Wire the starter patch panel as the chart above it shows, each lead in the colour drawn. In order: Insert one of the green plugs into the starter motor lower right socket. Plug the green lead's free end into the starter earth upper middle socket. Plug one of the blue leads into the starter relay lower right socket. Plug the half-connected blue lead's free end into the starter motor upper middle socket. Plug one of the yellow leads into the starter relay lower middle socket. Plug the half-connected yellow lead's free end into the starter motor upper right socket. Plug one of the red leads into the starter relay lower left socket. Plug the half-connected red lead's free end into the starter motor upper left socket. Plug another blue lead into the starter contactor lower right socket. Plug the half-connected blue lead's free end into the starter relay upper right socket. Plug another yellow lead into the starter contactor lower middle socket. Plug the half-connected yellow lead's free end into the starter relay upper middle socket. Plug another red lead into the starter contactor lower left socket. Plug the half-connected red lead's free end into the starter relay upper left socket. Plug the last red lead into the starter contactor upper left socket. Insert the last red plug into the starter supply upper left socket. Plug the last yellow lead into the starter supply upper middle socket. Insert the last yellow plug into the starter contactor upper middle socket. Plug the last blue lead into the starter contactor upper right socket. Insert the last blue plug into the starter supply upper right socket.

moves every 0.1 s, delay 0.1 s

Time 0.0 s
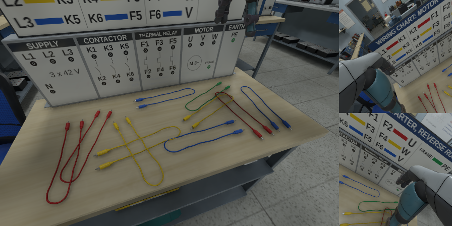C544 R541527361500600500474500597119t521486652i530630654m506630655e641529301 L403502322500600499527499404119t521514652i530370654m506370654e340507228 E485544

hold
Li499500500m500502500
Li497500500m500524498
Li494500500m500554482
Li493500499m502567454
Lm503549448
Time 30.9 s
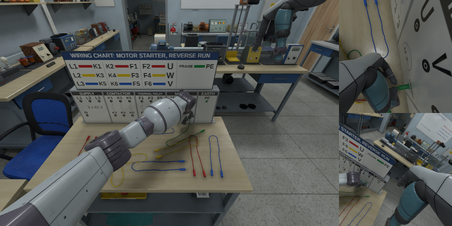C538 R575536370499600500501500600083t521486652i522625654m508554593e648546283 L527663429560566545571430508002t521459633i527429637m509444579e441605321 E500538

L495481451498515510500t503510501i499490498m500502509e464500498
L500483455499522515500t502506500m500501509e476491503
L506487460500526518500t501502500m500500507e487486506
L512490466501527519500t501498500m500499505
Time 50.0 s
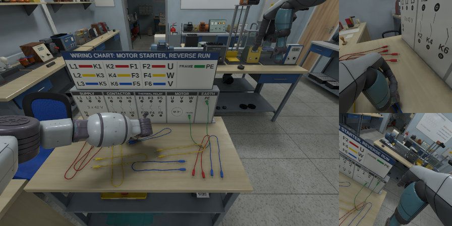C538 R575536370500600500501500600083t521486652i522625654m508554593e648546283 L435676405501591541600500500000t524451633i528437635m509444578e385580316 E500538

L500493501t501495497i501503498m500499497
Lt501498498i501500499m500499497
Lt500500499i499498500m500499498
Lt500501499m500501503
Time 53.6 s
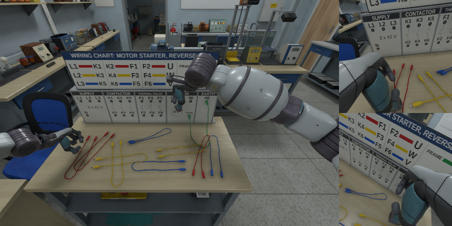C538 R504603388485599498487500599012t524534633i526580635m508554593e614580311 L375659372542591509520500402013t524465633i526418636m508446593e329545252 E500538

R485515504i500501500 L484498497500505500500e498503493
R481518505500499502500 L481497495500505500500e495513484
R478521504 L479500493499505500500
R477521505500498502500 L479498494500505500500
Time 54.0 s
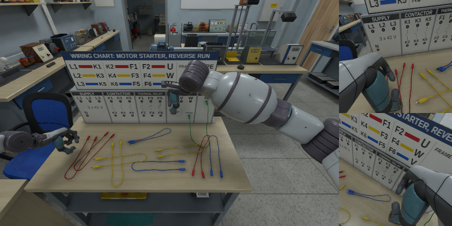C538 R497609389483598497486500599013t524535633i526581635m508555593e610583313 L369658371542591506514500401013t524465633i526418636m508446593e327547249 E500538

R470526508500498503500 L479496495
R461538510500497503500 L480498494
R454545510500497503500 L486499496
R452545511500497504500
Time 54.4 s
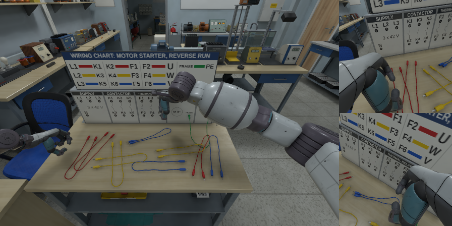C538 R485621392480598496482500598012t524535633i526581635m508555593e601590315 L361657368542591504509500400013t524465633i526418636m508446593e326551243 E500538

R452545511500497504500
R453545512500497504500e460526503
R453545511500497504500e458525502
R453545511500497504500e457523501
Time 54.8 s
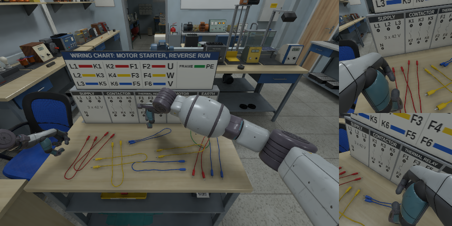C538 R465640397475597494478501597012t524535633i526581635m508555593e585599318 L359657367542591504509500400013t524465633i526418636m508446593e326551241 E500538

R454545511500498504500e456520500
R457548509500499503500e456520498
R465549507501499502500e461519495
R474547505e468518493 Le500504498
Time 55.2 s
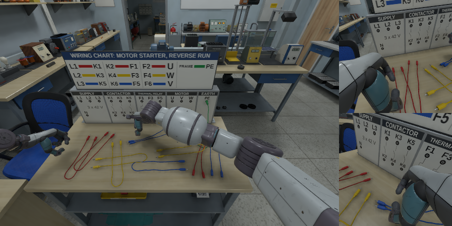C538 R444662402471595491474501597012t524535633i526581635m508555593e562610318 L359657367542591504509500400013t524465633i526418636m508446593e326551241 E500538

R485539502
R493530499
R498517500
hold
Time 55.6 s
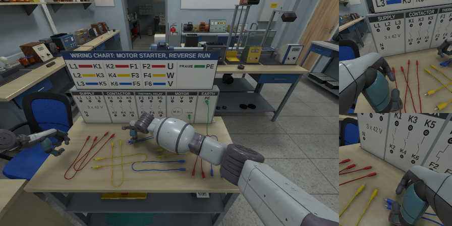C538 R438677402471595492473500596012t524535633i526581635m508555593e555614316 L359657367542591504509500400013t524465633i526418636m508446593e326552241 E500538

hold
hold
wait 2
R498500500
R496501499
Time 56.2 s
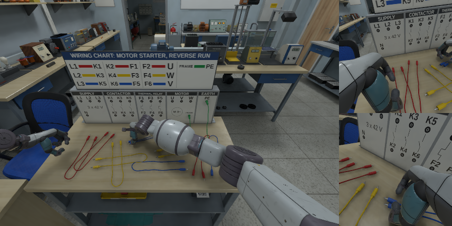C538 R438677403470595492474500596012t524535633i526581635m508555593e555614316 L359657367542591504509500400013t524465633i526418636m508446593e326552241 E500538

R495502499
R495502499
R495502500
R496502500500501500500
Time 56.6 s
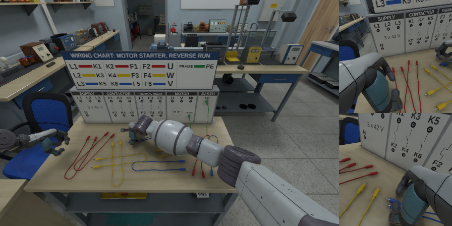C538 R435678402470595492474500596012t524535633i526581635m508555593e553614316 L359657367542591504509500400013t524465633i526418636m508446593e326552241 E500538

R496502500
R495502499
R495502499
R495502499500501500500
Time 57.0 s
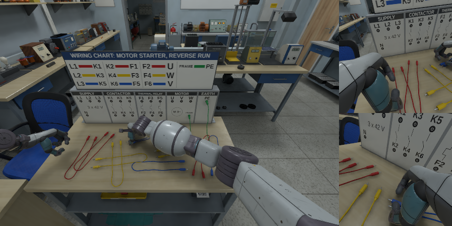C538 R434679402470595492475500597012t524535633i526581635m508555593e551615316 L359657367542591504509500400013t524465633i526418636m508446593e326552241 E500538

R495502499
R495502499
R496503499
R496504500500501500500
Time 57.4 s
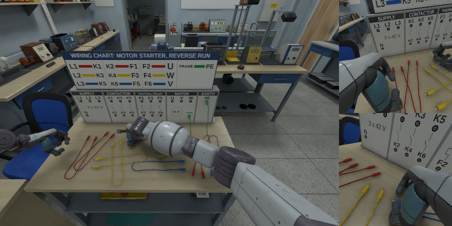C538 R432680402470595492475500597012t524535633i526581635m508555593e549615315 L359657367542591504509500400013t524465633i526418636m508446593e326552241 E500538

R497505500
R498504500
R499505499
R499505499
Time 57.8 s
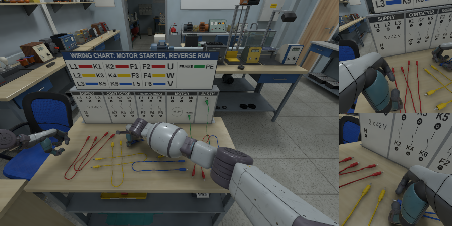C538 R430682402470595493476500597012t524535633i526581635m508555593e547616315 L359657367542591504509500400013t524465633i526418636m508446593e326552241 E500538

R499505500
R500505500
R500506500
R500500501
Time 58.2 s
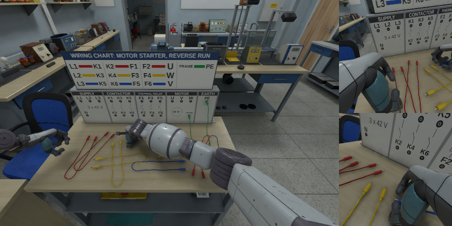C538 R430683402470595493476500597012t525536632i526581635m508555593e547616315 L359657367542591504509500400013t524465633i526418636m508446593e326552241 E500538

R501499501t499499501
R501499501t499498501
hold
hold
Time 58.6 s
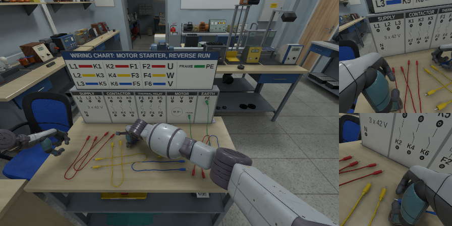C538 R430683402470595493476500597012t524536633i526581635m508555593e547616315 L359657367542591504509500400013t524465633i526418636m508446593e326552241 E500538

hold
R505500501
R510501503
R514501504
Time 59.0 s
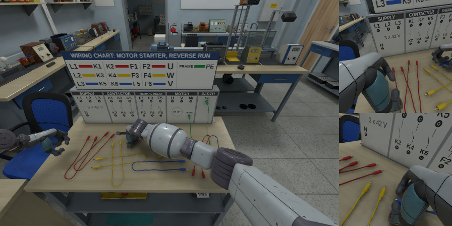C538 R432683402470595493476500597013t524535633i526581635m508555593e549616315 L359657367542591504509500400013t524465633i526418636m508446593e326552241 E500538

R514501503
R513501503
R509502502t499500501
R505502502
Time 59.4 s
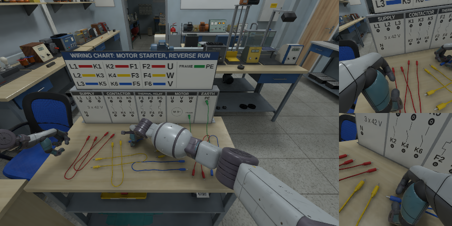C538 R437683403470595493476500597013t525535633i526581635m508555593e553616315 L359657367542591504509500400013t524465633i526418636m508446593e326552241 E500538

hold
hold
Rt499503500i500497500
Rt499504500i500495500
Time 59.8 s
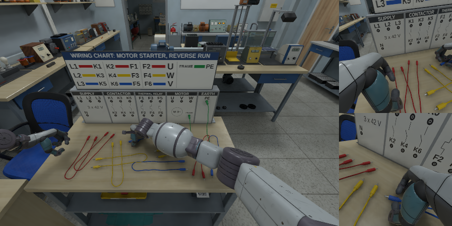C538 R437683404470595493476500597012t525536633i526581635m508555593e553616315 L359657367542591504509500400013t524465633i526418636m508446593e326552241 E500538

hold
R501501500t500502500i501495500
Ri501495500
Rt500501500i501495500
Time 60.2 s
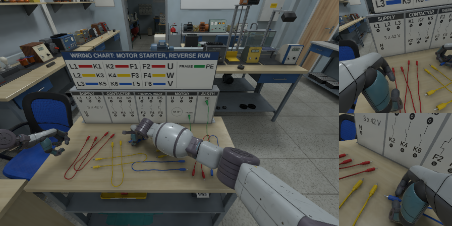C538 R438683404470595493476500597005t525540633i527575635m508555593e553616315 L359657367542591504509500400013t524465633i526418636m508446593e326552241 E500538

Rt499503500i500495500
Rt499504500i500495500
Rt499504500i500495500
Rt499500500i500498500
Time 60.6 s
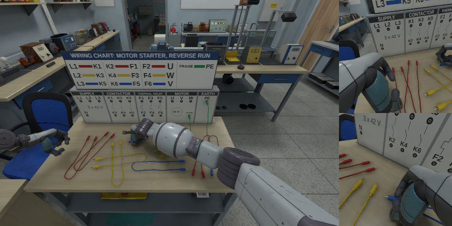C538 R438683404470595493476500597000t525542633i527570636m508555593e553616315 L359657367542591504509500400013t524465633i526418636m508446593e326552241 E500538

Rt500505497i501494496m500500498
Rt501511494i502489493m500499496
Rt502517492i503484490
Rm500500496
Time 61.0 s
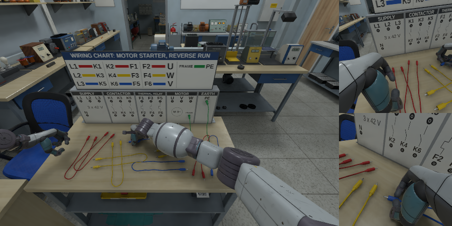C538 R438683404470595493476500597000t524542633i527569636m508554590e553616315 L359657367542591504509500400013t524465633i526418636m508446593e326552241 E500538

Rt502518492i503483490m500500496
Rt501513494i500486492m500500496
Rt501511495i499488493m500500496
Rt503512494m500500496
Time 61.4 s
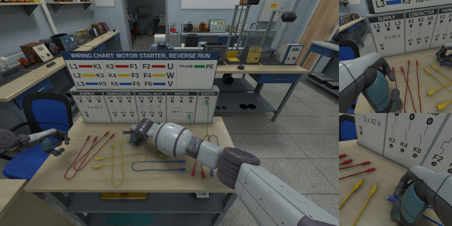C538 R438683404470595493476500597000t523543633i527570636m508554586e553616315 L359657367542591504509500400013t524465633i526418636m508446593e326552241 E500538

Rt503514493i503486491m500500496
Rt503516492i503484490m500500496
Rt504517491i504483489
Rm500501498
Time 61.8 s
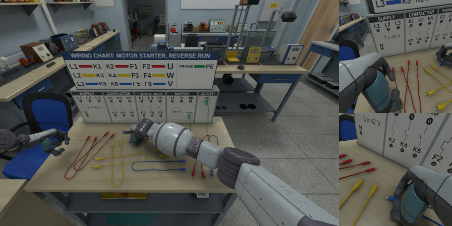C538 R438683404470595493476500597000t524543633i529569636m509554580e553616315 L359657367542591504509500400013t524465633i526418636m508446593e326552241 E500538

R500496500500501500500
R503485501499503500500m500501499
R508474502498508500500t503517491i503484490
R518471504495519500500t503514493i503487492m500501499e510490505
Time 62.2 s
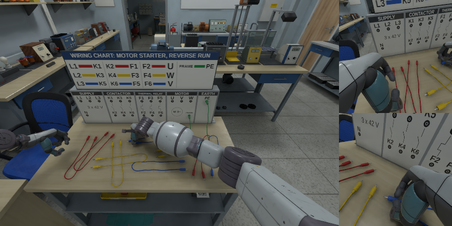C538 R439677404470595493482501598000t524542634i528569636m508555579e555614316 L359657367542591504509500400013t524465633i526418636m508446593e326552241 E500538

R526478505491528500500t503515492i503486491e511481511
R529485506490532500500t502517492i501484490e509476514
R529491506490534501500t502517491i500483489e506475514
R529494506490535502500e503483509
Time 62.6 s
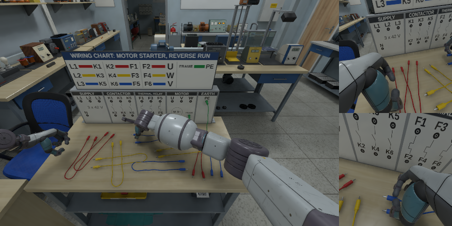C538 R450670406465594496525514596000t523543634i529569637m508556578e560606320 L359657367542591504509500400013t524465633i526418636m508446593e326552241 E500538

R529494507490535504500e502483509
R529496505490535505500i503483489e502489506
R530495506491535505500e501497502
R529496506492534506500e500505497
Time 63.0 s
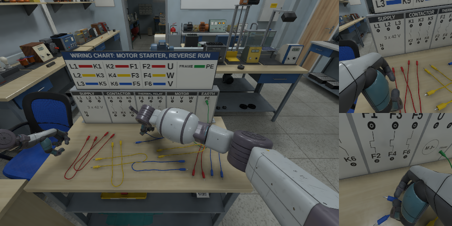C538 R462668409457590503566529569000t524543634i527569636m508556578e561603322 L359657367542591504509500400013t524465633i526418636m508446593e326552241 E500538

R528497507493535508500e502501499
R527496509494535509500e504494502
R526497512496535509500e501497502
R523497515497535509500
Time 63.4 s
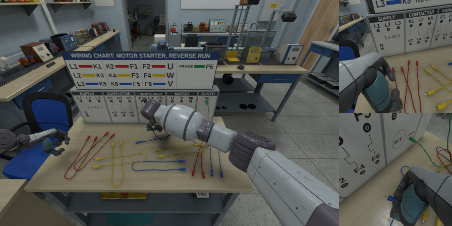C538 R474666413451585520586543527000t524543634i527569636m508556578e563603322 L359657367542591504509500400013t524465633i526418636m508446593e326552241 E500538

R520499521498532508500
R516500531499526507500
R511501535500518505500
R506502531
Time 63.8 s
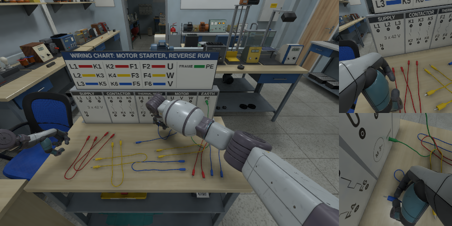C538 R481665426453580537584553492000t524543634i527569636m508556578e557602323 L359657367542591504509500400013t524465633i526418636m508446593e326552241 E500538

R501501522
R500500511
hold
Ri503485490
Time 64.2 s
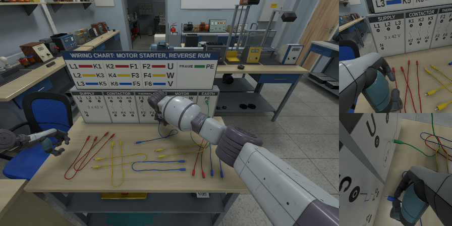C538 R481666431454580538584553491000t524543634i527569636m508556578e552600324 L359657367542591504509500400013t524465633i526418636m508446593e326552241 E500538

R500500500t504513493i502488493
R500501501t504510495i501491494m500500499
R500500503i500490494
R500499504i502491495
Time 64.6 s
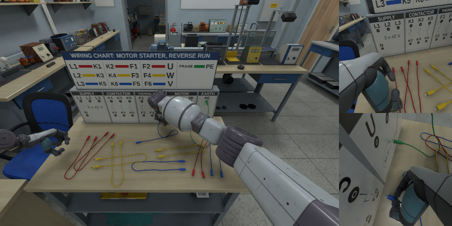C538 R481666432454580538584553491000t526542634i527569636m508556578e552600324 L359657367542591504509500400013t524465633i526418636m508446593e326552241 E500538

R500498505i502491495m500500501
R500499504
R500499505
R500499505
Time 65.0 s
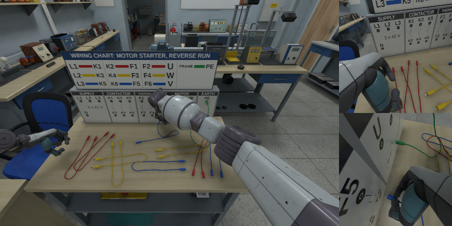C538 R482665434454580538584553491000t527542634i528569636m508556578e550598325 L359657367542591504509500400013t524465633i526418636m508446593e326552241 E500538

R500499505
R501500504
R501501504
R500500505t500512494i502490494
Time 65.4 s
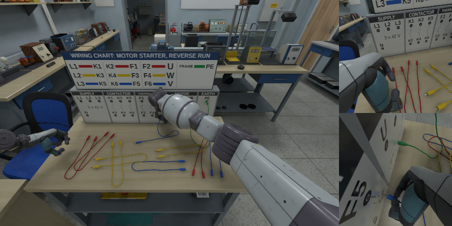C538 R482665435454580538584553491000t527542634i528569636m508556578e549597325 L359657367542591504509500400013t524465633i526418636m508446593e326552241 E500538

R500499506t500514493i502488493
R500500505t500511494i501490494
Ri501490494
Ri502491495
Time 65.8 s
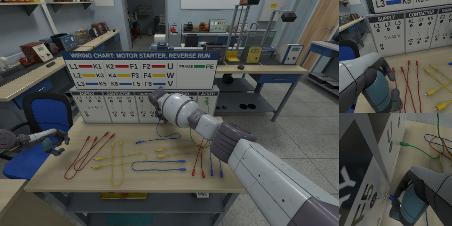C538 R482665437454580538584553491000t525542634i527569636m508556578e547596326 L359657367542591504509500400013t524465633i526418636m508446593e326552241 E500538

hold
hold
hold
hold
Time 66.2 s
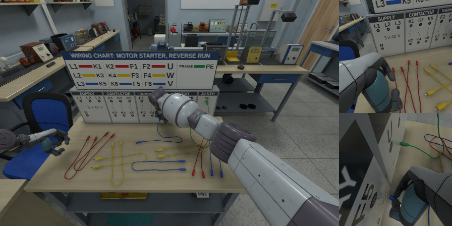C538 R482665437454580538584553491000t525542634i528569636m508556578e547596326 L359657367542591504509500400013t524465633i526418636m508446593e326552241 E500538

R500501498500499500500
R499502497500498500500
R499504498500497500500
R498504499500496500500
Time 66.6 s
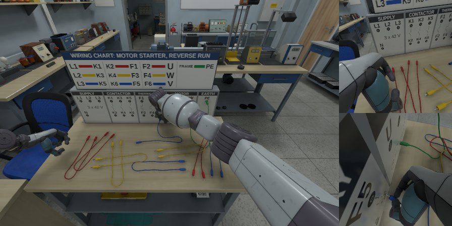C538 R481666437453580537585553493000t525542634i528569636m508556578e548597325 L359657367542591504509500400013t524465633i526418636m508446593e326552241 E500538

R499504500500496500500
R499504501500496500500
R499503502500496500500
R499501503500497500500
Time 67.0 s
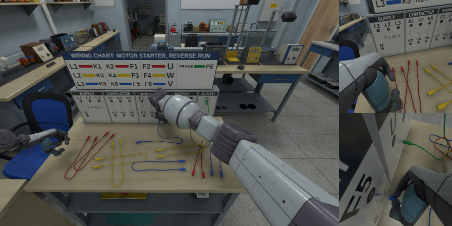C538 R481667437451580534585553498000t525542634i528569636m508556578e548597325 L359657367542591504509500400013t524465633i526418636m508446593e326552241 E500538

R500500504
R501500505500499500500
R500500505
R500499504
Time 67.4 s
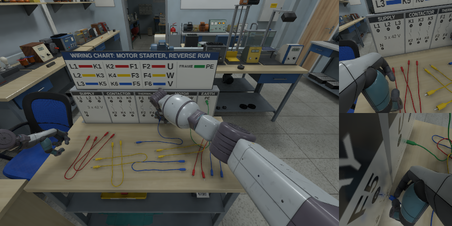C538 R481668438450580533585553500000t525542634i528569636m508556578e546596326 L359657367542591504509500400013t524465633i526418636m508446593e326552241 E500538

R500499503t502512493i501489493
Rt503514492i502487492
Rt503516491i503485491
Rt503518490i503483489
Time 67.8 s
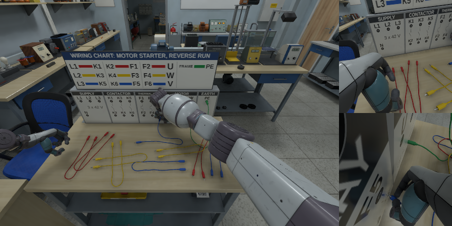C538 R481668439450580533585553500000t525542634i527569636m508556578e545596326 L359657367542591504509500400013t524465633i526418636m508446593e326552241 E500538

R501498501t504522487i504479486
R502496502501501500500
R502495502502501500500t504523487i502478485
R502496501502501500500
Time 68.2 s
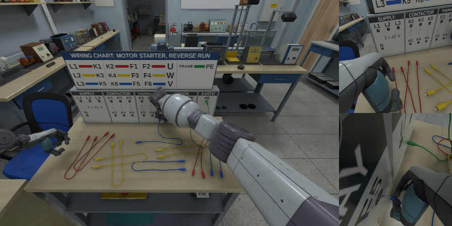C538 R481667439450580534585553500000t524543634i528570637m508556578e547596326 L359657367542591504509500400013t524465633i526418636m508446593e326552241 E500538

R503495501502501500500
R502495502
R502495502
R502494502
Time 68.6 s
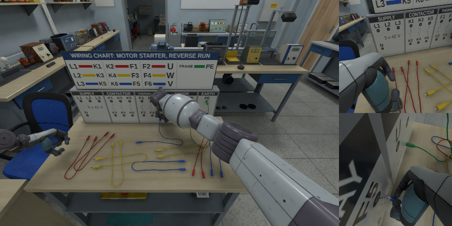C538 R482665439451579536585553500000t524543634i527570637m508556578e548596326 L359657367542591504509500400013t524465633i526418636m508446593e326552241 E500538

R503494502
R502495503
R502496503
R501498504501501500500t505522488i505479486
